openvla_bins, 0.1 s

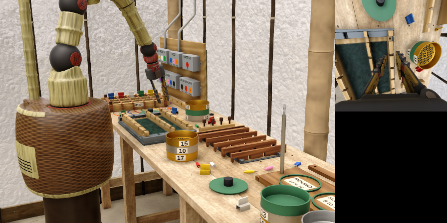R -28 -71 2191, 25 91 34, 89 -35 29, 29. Base. Camera 605, -3 -97 -25

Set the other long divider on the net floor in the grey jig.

128 128 129 128 128 128 57 134 148 128
